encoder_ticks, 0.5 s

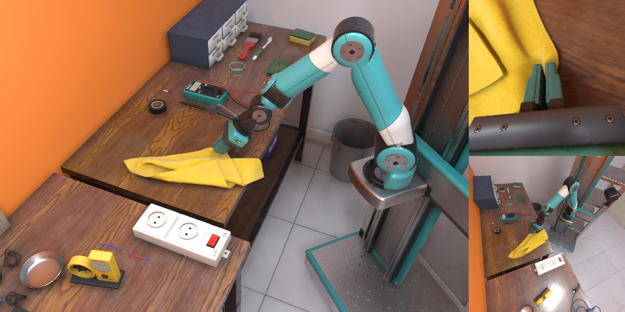R joints 36 24 121 -9 -2 168, 656 -362 774, 59 -23 -78, -37 -93 0, 4. Torso joints 444. Camera 950 509 1632, -26 -67 -70, -93 37 -1
2462,2317,3420,1944,2020,3962,4,444

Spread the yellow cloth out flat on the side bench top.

2447,2261,3392,1929,2106,3958,0,444
